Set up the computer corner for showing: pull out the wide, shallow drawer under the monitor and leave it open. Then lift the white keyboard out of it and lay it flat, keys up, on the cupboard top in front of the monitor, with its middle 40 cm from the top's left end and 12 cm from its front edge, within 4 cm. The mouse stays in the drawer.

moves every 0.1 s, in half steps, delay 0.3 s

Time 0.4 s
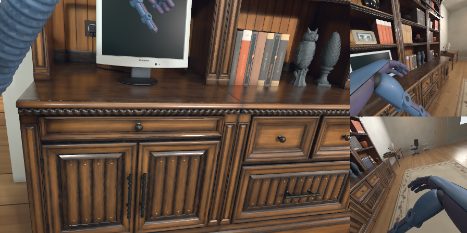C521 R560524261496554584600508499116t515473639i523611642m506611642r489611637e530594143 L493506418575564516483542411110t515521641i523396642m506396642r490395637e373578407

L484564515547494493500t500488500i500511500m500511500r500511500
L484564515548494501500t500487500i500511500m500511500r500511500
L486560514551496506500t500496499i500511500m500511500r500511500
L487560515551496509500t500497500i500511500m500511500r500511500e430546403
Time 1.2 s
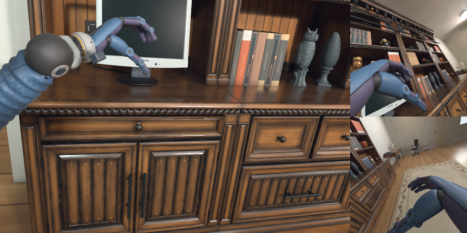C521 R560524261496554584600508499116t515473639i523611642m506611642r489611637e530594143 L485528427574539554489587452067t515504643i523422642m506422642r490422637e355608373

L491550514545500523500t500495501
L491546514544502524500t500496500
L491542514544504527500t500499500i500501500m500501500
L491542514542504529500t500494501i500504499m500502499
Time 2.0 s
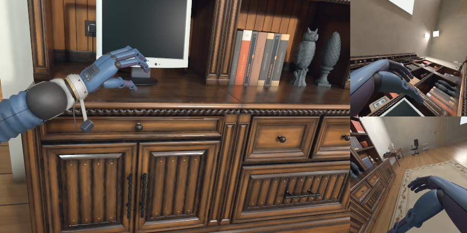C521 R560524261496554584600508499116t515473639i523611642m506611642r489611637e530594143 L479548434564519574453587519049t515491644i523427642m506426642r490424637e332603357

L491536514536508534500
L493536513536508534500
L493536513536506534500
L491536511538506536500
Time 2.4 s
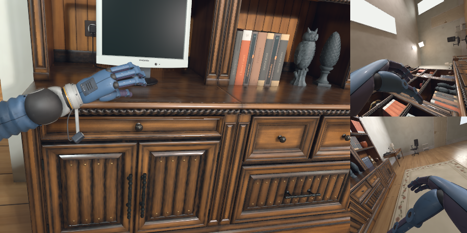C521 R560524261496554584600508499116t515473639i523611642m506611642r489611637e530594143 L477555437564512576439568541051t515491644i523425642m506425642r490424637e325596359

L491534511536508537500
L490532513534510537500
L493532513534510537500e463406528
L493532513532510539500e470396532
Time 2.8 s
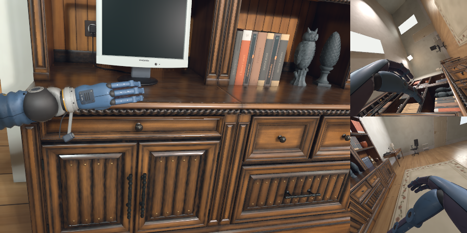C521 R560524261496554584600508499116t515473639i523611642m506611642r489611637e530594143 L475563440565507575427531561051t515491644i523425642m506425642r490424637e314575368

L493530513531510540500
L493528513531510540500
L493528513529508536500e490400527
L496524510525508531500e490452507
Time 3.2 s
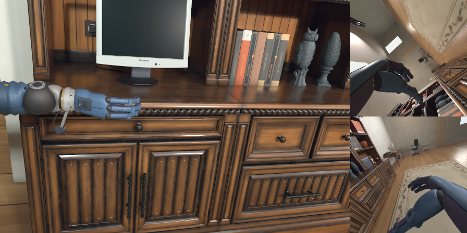C521 R560524261496554584600508499116t515473639i523611642m506611642r489611637e530594143 L473569443568508572427499569051t515491644i523425642m506425642r490424637e310558376

L494522508524508530500e490492493
L496522510524508533500e494508491
L496522513526508538500e499508496
L496524516528510543500e503510500
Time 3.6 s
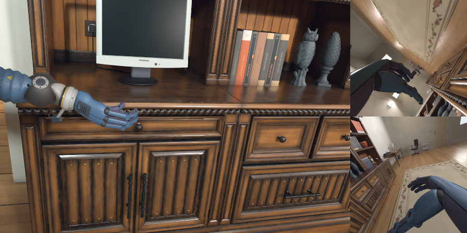C521 R560524261496554584600508499116t515473639i523611642m506611642r489611637e530594143 L471575445571511569437467570051t515491644i523425642m506425642r490424637e310536385

L497526517526510544500e506524500
L500524517526510544500e510534502
L500526517526510544500e514530506
L500526517525510543500e518532507
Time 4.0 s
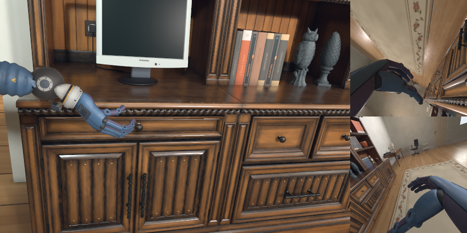C521 R560524261496554584600508499116t515473639i523611642m506611642r489611637e530594143 L469581448572518567455438565051t515491644i523425642m506425642r490424637e312536387

L501522518525510543500e521530510
L503522517524510544500e525528514
L504518516524510547500e532526519
L504516516524508547500e534522520
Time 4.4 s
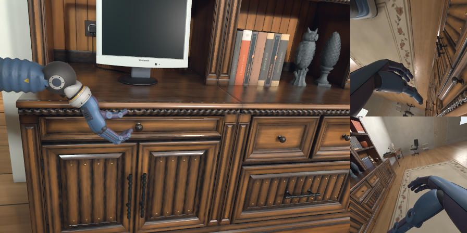C521 R560524261496554584600508499116t515473639i523611642m506611642r489611637e530594143 L469587453569529566487415551051t515491644i523425642m506425642r490424637e319543392

L507518516522508545500e539520523
L507520516522508545500e539518523
L508518517522508545500e541514524
L508516517522506545500e542490532
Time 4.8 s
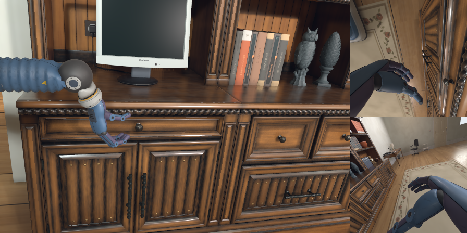C521 R560524261497554584600508499116t515473639i523611642m506611642r489611637e530594143 L468591457562540567521409536051t515491644i523425642m506425642r490424637e329547399

L510518518521506544500
L514526534517506534500
L518540555510504521500
L519540560
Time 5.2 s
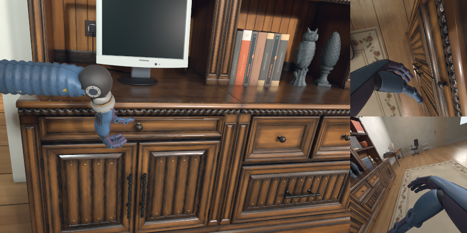C521 R560524261497554584600508499116t515473639i523611642m506611642r489611637e530594143 L469595460553547570548415521051t515491644i523425642m506425642r490424637e338547405

L519530551
L512516530
L507504510
L503500500
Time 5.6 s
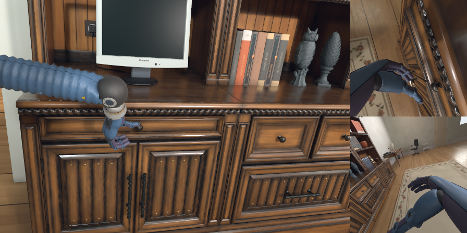C521 R560524261496554584600508499116t515473639i523611642m506611642r489611637e530594143 L472603473548550572560421515051t515491644i523425642m506425642r490424637e350538414

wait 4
L504502499
hold
hold
hold
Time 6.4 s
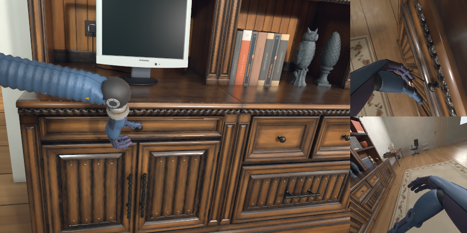C521 R560524261496554584600508499116t515473639i523611642m506611642r489611637e530594143 L473603474548550572559421515051t515491644i523425642m506425642r490424637e351538415

L504502516t500497500i500502500m500503500r500503500e490498496
L505504534i500501500m500501500r500504500
L507506544t500486502i499507499m500504500
L507508547t499500500i500502500m500502500
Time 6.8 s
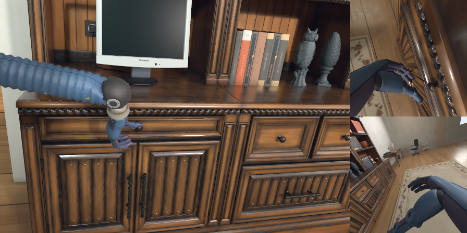C521 R560524261496554584600508499116t515473639i523611642m506611642r489611637e530594143 L473604475548550572559421515050t515491644i523426642m506425642r490425637e351537415

L509508547t500494501i500503500
L512512544t500506499i501499501
L514512534
L512512527i500499500
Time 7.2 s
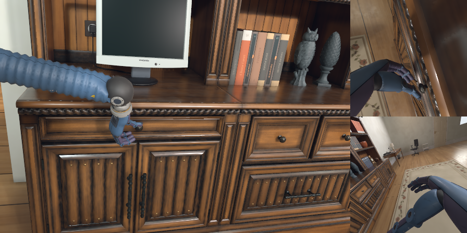C521 R560524261496554584600508499116t515473639i523611642m506611642r489611637e530594143 L474605486548550572560421515041t515485645i523430642m506429642r490428637e355535417

L508508514
hold
hold
Li500501501m500501501r500502500
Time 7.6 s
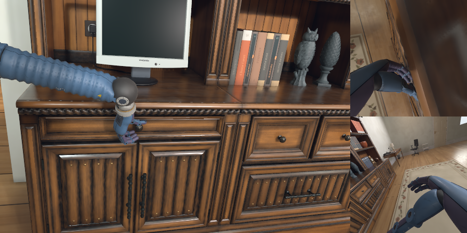C521 R560524261496554584600508499116t515473639i523611642m506611642r489611637e530594143 L476607491548550572560421515043t515488644i523430642m506429642r490428637e359532419

L501504501i500504501m500504501r500505500
Li500504500
Li500506500m500505500r500505500
L503502500i500506500m501505500r500505500
Li500505500m501505500r500505500
Li500506500m500505500r500505500
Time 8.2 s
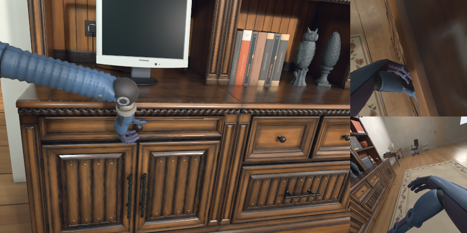C521 R560524261496554584600508499116t515473639i523611642m506611642r489611637e530594143 L476607492548550572560421515041t515489644i523434643m505432642r490432637e359532419

Li500506500m500505500r500505500
Li500506500m500505500r500505500
Li500506500m500505500r500505500
Li500506500m500500499r500505500
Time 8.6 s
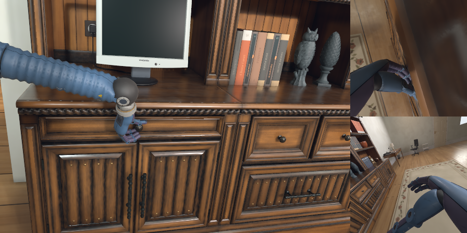C521 R560524261496554584600508499116t515473639i523611642m506611642r489611637e530594143 L476607492548550572559421515034t515489644i523440642m506438642r490438637e359532419

Li500506500r500505500
Li500503500r500505500
Lt500493501i499504498m500504499r500505500
Lt500492501
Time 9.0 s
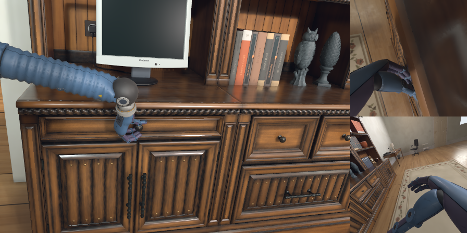C521 R560524261496554584600508499116t515473639i523611642m506611642r489611637e530594143 L476607492548550572559421515029t515489644i523448643m506441642r490445637e359532419

Lt500493501
Lt500493501i499504498
Lt500492500i499505497m500504499
Lt500491501i499506497
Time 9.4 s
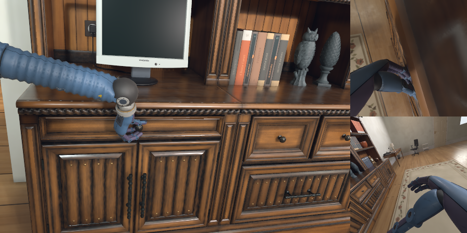C521 R560524261496554584600508499116t515473639i523611642m506611642r489611637e530594143 L476607492548550572559421515027t515487645i523449643m506442642r490451638e359532419

L504502501
Lt500490501i498507497m499505498
Lt500489501i498508497
Lt500488501m500506498
Lt501487501
Lt501486501i498509496
hold
Lt500484500i498510495m499507497
hold
Lt500482500i498511495m500508497
hold
Lt501480501i497512495
L504502490t501479500i497513494m499509496
L507502479t501478500
L510504462t500477499i497514493m499510495
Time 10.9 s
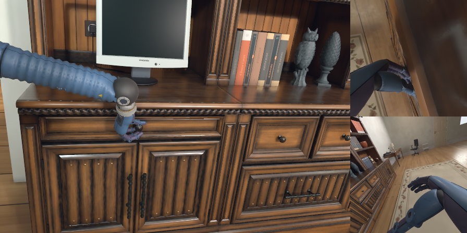C521 R560524261496554584600508499116t515473639i523611642m506611642r489611637e530594143 L476607492548550572560421515024t515485645i523449642m506442642r490451637e359532419

L515504444e480508491
L519504422t499474499i496516492m500507497e485506493
L522504414t500473500
R503504500 L524504410t501472500i497517492m501508497
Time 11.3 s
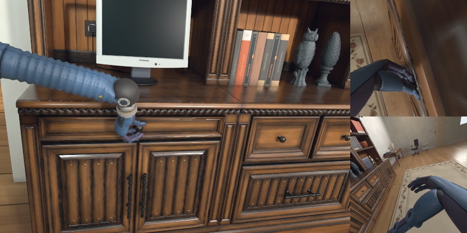C521 R560524262496554584600508499116t515473639i523611642m506611642r489611637e530594143 L477607488548550572559421515023t517484645i524448643m505444641r490451637e359532419

L525504406t501471499i496518491
R503502500 L525504403t500470499m500509496
L525504403e506494503
L525504403t500468498i496520490m500510495e514488506
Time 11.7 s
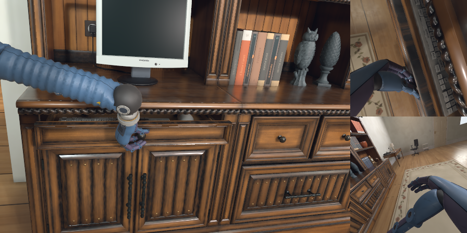C521 R560524261496554584600508499116t515473639i523611642m506611642r489611637e530594142 L482607470548550572560421515022t517483646i524448643m506443642r490451637e360531419

L525506403e520482509
L526504401e527480510
L525504403
L525504403
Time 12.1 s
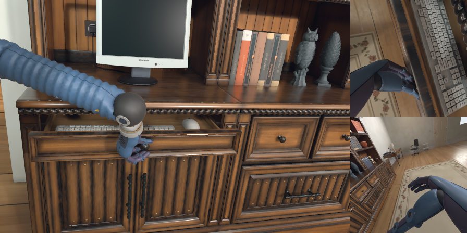C521 R560524261497554584600508499116t515473639i523611642m506611642r489611637e530594143 L487607448548550572559421515022t516482646i523448643m505443642r490451637e367526423

L525506403
L525506406
L522504411e571454512
L519504425
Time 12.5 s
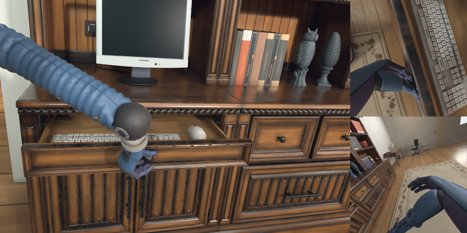C521 R560524261497554584600508499116t515473639i523611642m506611642r489611637e530594143 L492607429548549572559421515022t516483645i523448643m506443642r490451637e380518426

L516504437
L512506452t501472499i497518491m500510496
L510506465t501468498i496520490
L506504480m500510496
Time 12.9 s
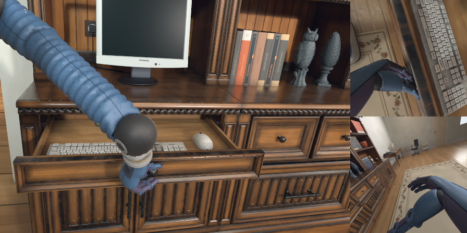C521 R560524261496554584600508499116t515473639i523611642m506611642r489611637e530594143 L495607414548550572559421515022t516482645i523448643m506443642r490451637e394509428

hold
R503502500 Lt502468498
hold
L503502497
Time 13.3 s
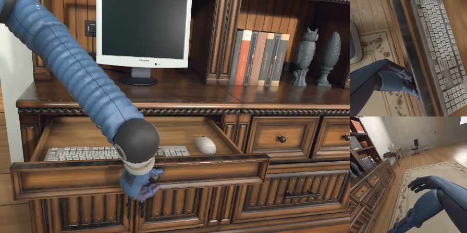C521 R560524261496554584600508499116t515473639i523611642m506611642r489611637e530594143 L497607409548550572559421515022t516482645i522448643m505443642r490451637e402504428

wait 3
L501502499
hold
hold
L503502497
hold
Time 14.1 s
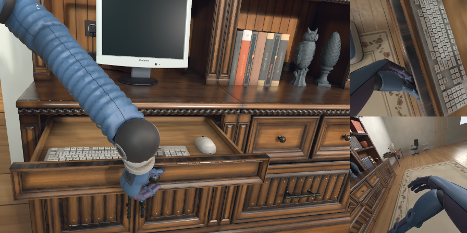C521 R560524261496554584600508499116t515473639i523611642m506611642r489611637e530594143 L497607409548550572560421515022t516482645i521448643m505443642r490451637e402504428

L501502499500500500500
hold
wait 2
Lt501481500i499513494m500507497
L503504497t500497500i500502499m500501499
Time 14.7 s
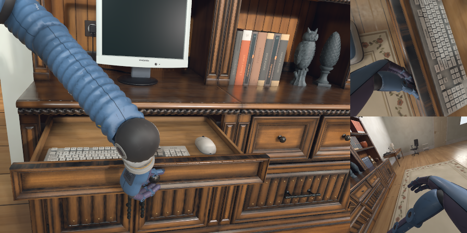C521 R560524261496554584600508499116t515473639i523611642m506611642r489611637e530594143 L497607409548550572560421515022t515482645i521448643m505443642r490451637e402504428

L504506496t500501500i500499500m500499500r500499500
hold
Lt500499500i499499499m500499500r500498500
L503504497t500499500i499499499m500498500r500498500
Lt499502500i499497499m500496500r500495500
Lt499505499i500492499m500491500r500491500
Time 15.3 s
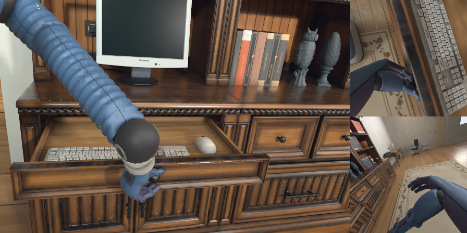C521 R560524261496554584600508499116t515473639i523611642m506611642r489611637e530594143 L497607409548550572560421515027t516486645i522445644m505442642r490450637e403504428

Lt498506499i501488499m501492500r500489500
Lt499505499i501488499r500489500
R501502499 Lt499501500i501494500r500490500
Lt500498500r500493500
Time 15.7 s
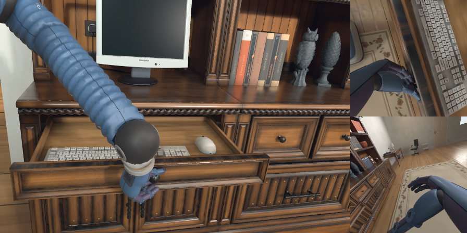C521 R560524261497554584600508499116t515473639i523611642m506611642r489611637e530594143 L497607408548550572560421515037t515490644i521439642m505435642r490443637e403504428

L503502494t500497500i501500501
L503500486t500497500
L503498475t500497500
L505496462t500497500
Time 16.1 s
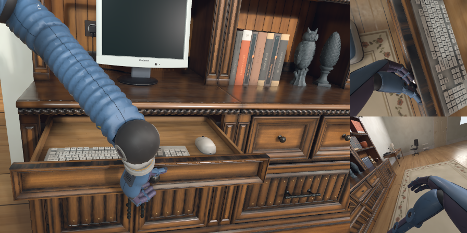C521 R560524261497554584600508499116t515473639i523611642m506611642r489611637e530594143 L497607408548550572560421515045t515491644i522432642m506432642r490431637e403504428

L502492453500504503500t500503500i500496500m500495500r500496500e523478497
L495486455500512508500t500507499i500492499m500492500r500492500e504484499
L488478462498520513500t500511499i500489500m500489500r500489500
L482470470498526516500t500511498i500489500m500489500r500489500
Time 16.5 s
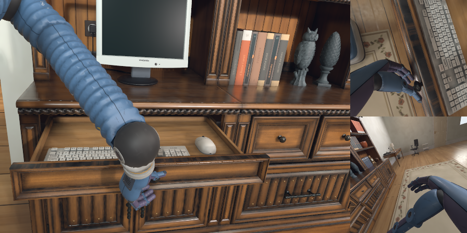C521 R560524261496554584600508499116t515473639i523611642m506611642r489611637e530594143 L497607403548550572560421515041t515487644i523432642m506432642r490431637e408502428

L480458480498532518500t500512498i500489500m500489500r500489500
L479450490500534520500t500512498i500489500m500489500r500489500
L480448497500532520500t500512501i500489500m500489500r500489500
L482448498500532520500t500512499i500489500m500489500r500489500
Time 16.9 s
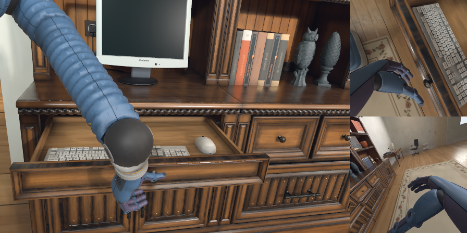C521 R560524261496554584600508499116t515473639i523611642m506611642r489611637e530594143 L494601394554556563569427505065t515498643i523419642m506419642r490418638e403500428

L482448501497534520500t501506501i500489500m500489500r500489500
L483448503498534518500t500511497i500489500m500489500r500489500e387626476
L482448507500534520500t500511497i500489500m500489500r500489500e411606472
L481448513500532520500t500512496i500490500m500490500r500490500
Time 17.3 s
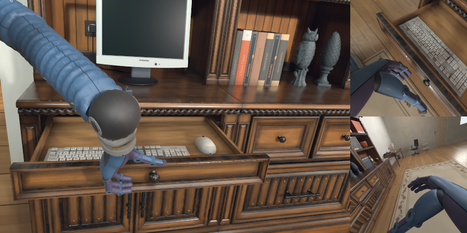C521 R560524261497554584600508499116t515473639i523611642m506611642r489611637e530594143 L490591393559564550577437490089t515511643i523407642m506406642r490406638e387510428

L481452521500532520500m500493500
L477460531500534520500
L477466539500534520500e432552468
L480474548500532520500e439532472
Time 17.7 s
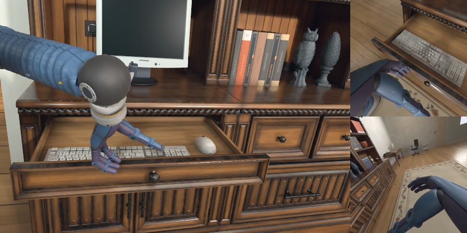C521 R560524261496554584600508499116t515473639i523611642m506611642r489611637e530594143 L486580393560573533580448471116t515523640i523392642m506393642r489392638e371529423

L484482552500532520500e444534474
L485492554498534518500e451544470
L487498555498534518500e458540471
L488502556500534520500
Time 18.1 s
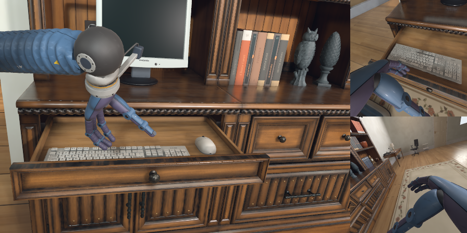C521 R560524261496554584600508499116t515473639i523611642m506611642r489611637e530594143 L479572402553583515576460449116t515527639i523389642m506389642r489389638e358539417

L491504556500534520500
L492506555500532520500
L492506555500532520500
L490506555498534518500
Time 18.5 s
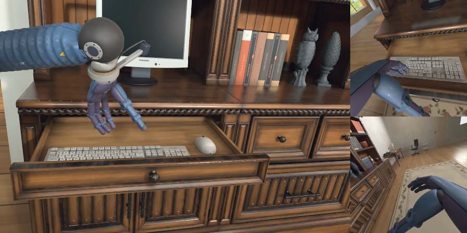C521 R560524261496554584600508499116t515473639i523611642m506611642r489611637e530594143 L475572413543590501566470431116t515527639i523389642m506389642r489389638e353542414

L490508555498534518500
L491512554500534520500
L495516552500534520500
L495522549500534520500
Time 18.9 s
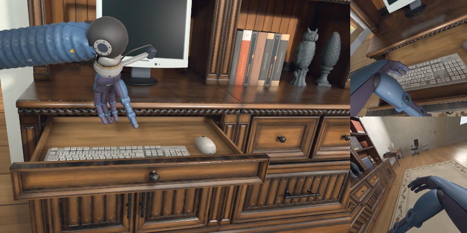C521 R560524261496554584600508499116t515473639i523611642m506611642r489611637e530594143 L472574425529595491551476417116t515527639i523389642m506389642r489389638e350541413

L492530547500530517500
L492542547500524514500
L491554542498516510500
L494560534e477506488
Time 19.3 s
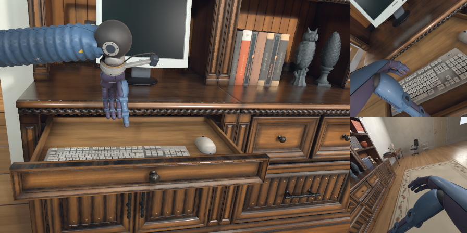C521 R560524261496554584600508499116t515473639i523611642m506611642r489611637e530594143 L469578436512598484531482407116t515527639i523389642m506389642r489389638e350539414

L496560524
L498552516503500500500
L500536508
L501518504
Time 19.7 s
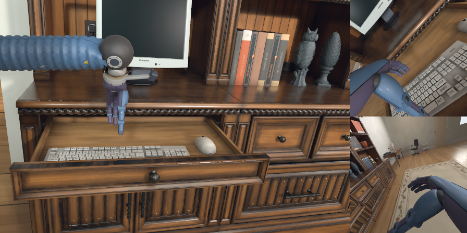C521 R560524261496554584600508499116t515473639i523611642m506611642r489611637e530594143 L466588444504598482523482404116t515527639i523389642m506389642r489389638e350538414

hold
hold
L503500497
hold
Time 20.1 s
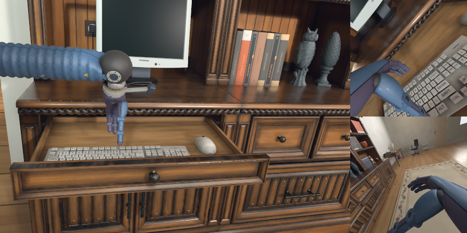C521 R560524261496554584600508499116t515473639i523611642m506611642r489611637e530594143 L466596446504599483523483404116t515527639i523389642m506389642r489389638e349538414

hold
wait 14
L503518497
L504536499
L503546500
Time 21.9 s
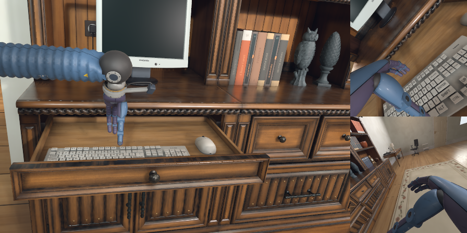C521 R560524261496554584600508499116t515473639i523611642m506611642r489611637e530594143 L466596446504599484523483404116t515527639i523389642m506389642r489389638e349538414

L501548499499500501500
L503540489
L507530476
L512518463
